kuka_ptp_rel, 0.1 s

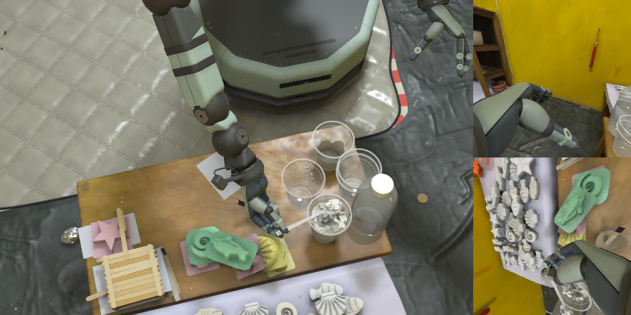R joints 82 24 41 55 -7 4 101, 728 -185 447, 84 54 -6, 8 -23 -97, 0, tips 13 34 104, 19 44 104, 4 43 105, -9 36 47. L joints 111 21 14 133 10 86 47, 475 200 518, 64 -46 -62, -64 -76 -10, 81, tips 13 10 103, 18 -89 104, 3 -89 105, -11 -90 102. Torso joints 375. Camera 1129 -320 1617, -44 6 -90, 21 98 -3

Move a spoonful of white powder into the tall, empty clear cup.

; hold
